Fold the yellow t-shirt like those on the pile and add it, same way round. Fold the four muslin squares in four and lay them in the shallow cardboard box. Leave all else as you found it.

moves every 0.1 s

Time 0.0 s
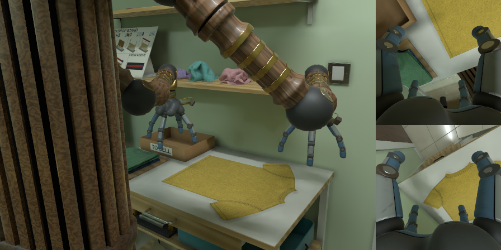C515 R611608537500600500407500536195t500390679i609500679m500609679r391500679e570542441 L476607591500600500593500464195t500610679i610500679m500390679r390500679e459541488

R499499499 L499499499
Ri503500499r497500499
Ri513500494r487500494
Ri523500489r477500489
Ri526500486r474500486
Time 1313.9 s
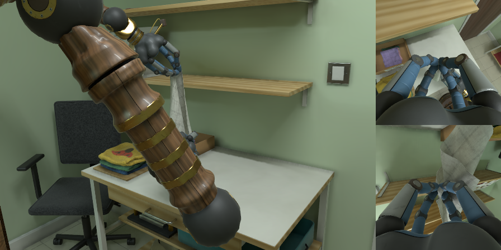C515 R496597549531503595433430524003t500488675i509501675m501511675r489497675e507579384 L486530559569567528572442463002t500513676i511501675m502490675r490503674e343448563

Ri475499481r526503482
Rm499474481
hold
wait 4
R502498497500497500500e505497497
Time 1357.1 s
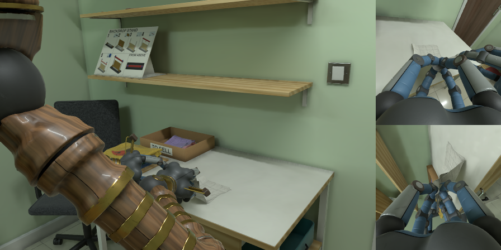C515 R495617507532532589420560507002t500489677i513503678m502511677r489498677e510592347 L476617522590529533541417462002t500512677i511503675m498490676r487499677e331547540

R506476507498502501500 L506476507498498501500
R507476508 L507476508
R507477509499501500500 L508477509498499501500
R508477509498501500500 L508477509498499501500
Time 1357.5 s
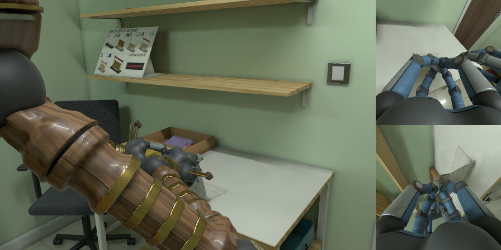C515 R499607511534535587420559507002t500489677i513503678m502511677r489498677e516586354 L479607526588532534543417466002t500512677i511503675m498490676r487499677e334537543

R509477509498501501500 L508478510498499501500
R508477510499501501500 L509478510498499501500
R508478510499501501500 L509477510498499501500
R508478510498501501500 L508477509498499501500
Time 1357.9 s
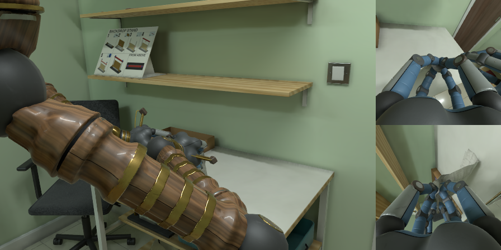C515 R503597516534538586419558507002t500489677i513503678m502511677r489498677e522580361 L483597531587535534545416469002t500512677i511503675m498490676r487499677e337527545

R508477509 L507477509498500501500
R507477508499501501500 L507477508498499502500
R506477507498501501500 L506476507
R505476506498501501500 L505476506499499501500
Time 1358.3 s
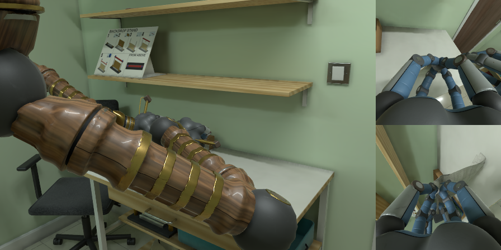C515 R506587520535541584418557506002t500489677i513503678m502511677r489498677e527572367 L487587535586537534547417472002t500512677i511503675m498490676r487499677e340515546

R504476505498501501500 L504476505498499501500
R502476504498501501500 L503475504498500502500
R502475502498501501500 L502475503498500502500
R501474502497500501500 L501475502497499502500e503473497
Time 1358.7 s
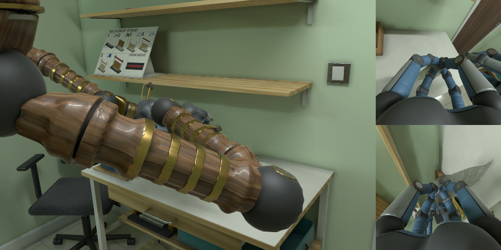C515 R507577522535545582417556505002t500489677i513503678m502511677r489498677e531564373 L488577537585541534550417475002t500512677i511503675m498490676r487499677e341502545

R501474502497500502500 L501474502497499502500
R501474502498501502500 L501474502498500503500
R501474501498501501500 L501474501498500503500
R501476501497500501500 L501476501498499502500
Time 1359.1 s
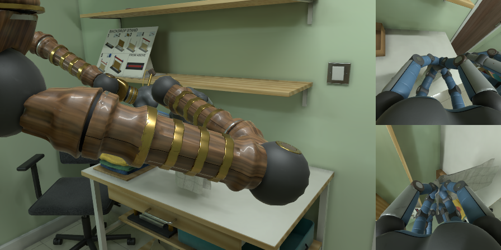C515 R508566523535549580416554504002t500489677i513503678m502511677r489498677e535555378 L489566538583545533553418479002t500512677i511503675m498490676r487499677e342487542

R500479500497500502500 L500480500498499501500
R500484500 L499484500499500501500
R500489500 L499489500499500501500
R499495499 L499494500
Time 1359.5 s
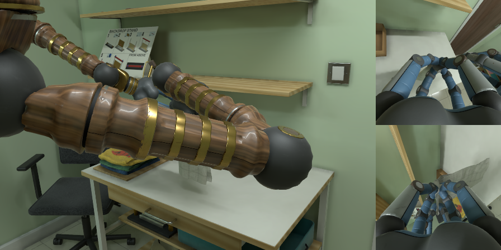C515 R508560523534551579415552502002t500489677i513503678m502511677r489498677e536549381 L489560538582547532555418481002t500512677i511503675m498490676r487499677e342478540

R499497499500500500500
L499499499
hold
hold
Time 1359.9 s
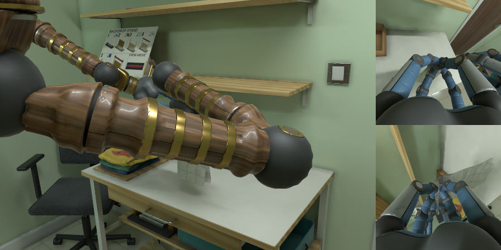C515 R508560523534551579415552502002t500489677i513503678m502511677r489498677e536548381 L489560538582547532555418481002t500512677i511503675m498490676r487499677e342477540

hold
hold
L498499500
hold
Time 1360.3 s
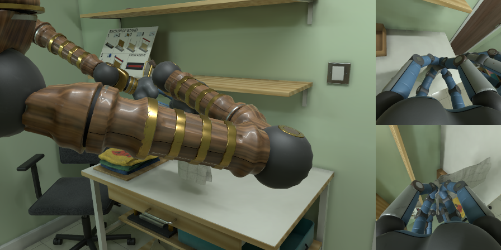C515 R508560523534551579415552502002t500489677i513503678m502511677r489498677e536548381 L489560538582547532555418481002t500512677i511503675m498490676r487499677e342477540

hold
hold
hold
hold
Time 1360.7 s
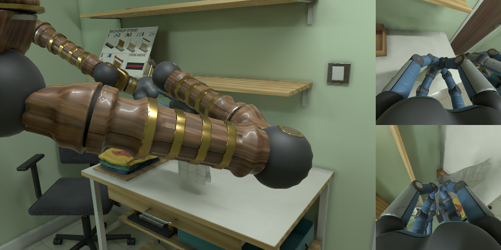C515 R508560523534551579415552502002t500489677i513503678m502511677r489498677e536548381 L489560538582547532555418481002t500512677i511503675m498490676r487499677e342477540

hold
hold
hold
hold
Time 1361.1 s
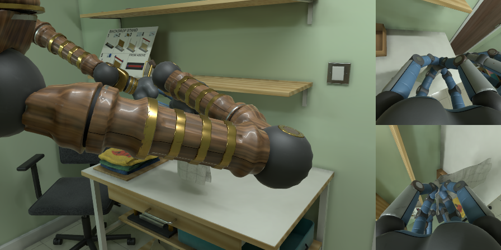C515 R508560523534551579415552502002t500489677i513503678m502511677r489498677e536548381 L489560538582547532555418481002t500512677i511503675m498490676r487499677e342477540

hold
hold
hold
hold
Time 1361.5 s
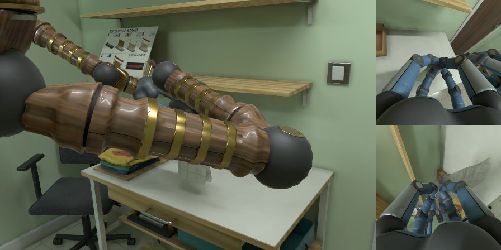C515 R508560523534551579415552502002t500489677i513503678m502511677r489498677e536548381 L489560538582547532555418481002t500512677i511503675m498490676r487499677e342477540

hold
hold
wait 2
R499495499e499496502 L499495499e501498501
R499488499e499489502 L499488499e501491501
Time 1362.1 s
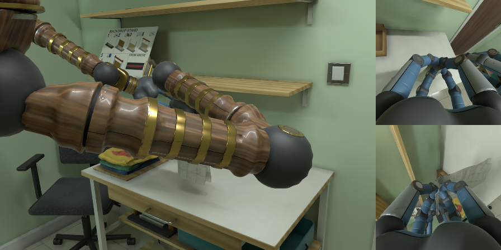C515 R508559523534551579415552502002t500489677i513503678m502511677r489498677e536548381 L489559538582547532555418481002t500512677i511503675m498490676r487499677e342477540

R499481499e499483502 L498481499e502484500
R499476499e500479503 L498476499e501478499
R499475499e500478503 L499475499e502478499
R499477499e500479502 L499477499e502480500
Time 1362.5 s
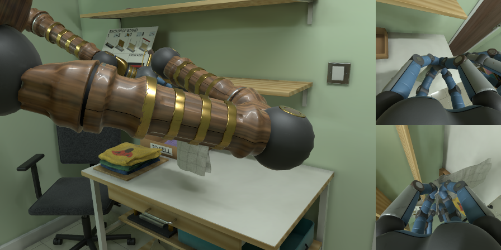C515 R508549523534551579415552502002t500489677i513503678m502511677r489498677e537539381 L489549538582547532555418481002t500512677i511503675m498490676r487499677e342467539

R499480499e499480502 L499479499e502482501
R499479499e499480502 L499479500e502481501
R499478499e500479502 L499478500e502481500
R499481499e500482501 L499481499e502484501
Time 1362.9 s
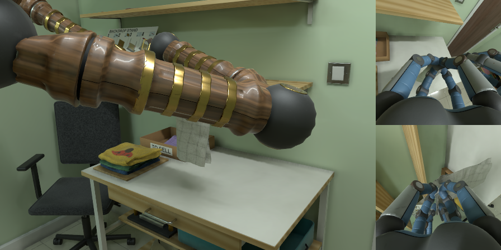C515 R508540523534551579415552502002t500489677i513503678m502511677r489498677e537529381 L489540539582547532555418481002t500512677i511503675m498490676r487499677e342458539

R499482499e499483501 L498482499e502485501
R499480499e499481502 L499480499e502483501
R499480499e499481501 L499480499e502483501
R499485499e499484500 L499485499e503487502
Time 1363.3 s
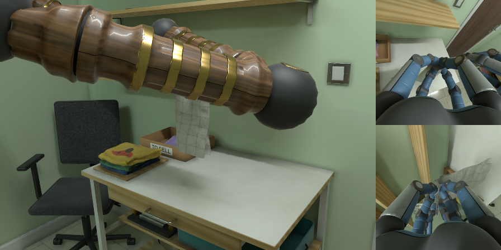C515 R508532523534551579415552502002t500489677i513503678m502511677r489498677e537521381 L489532538582547532555418481002t500512677i511503675m498490676r487499677e342450539

R499492499e499491500 L499492499e503494502
hold
hold
hold
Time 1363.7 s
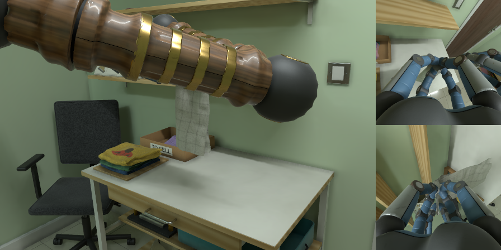C515 R508530523534552579415552502002t500489677i513503678m502511677r489498677e536519381 L489530538582547532555418481002t500512677i511503675m498490676r487499677e342448540

hold
L498498499
hold
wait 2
R498499499 L498499499
